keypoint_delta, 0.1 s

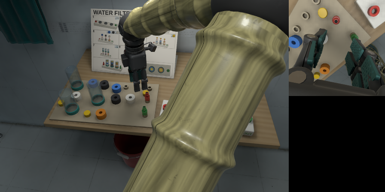R -57 576 639, 0 100 0, 31 0 -95, 50. Base. Camera 722, -4 72 70, 100 6 0

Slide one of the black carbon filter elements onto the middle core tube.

R452511515501501500496501499 B500500500
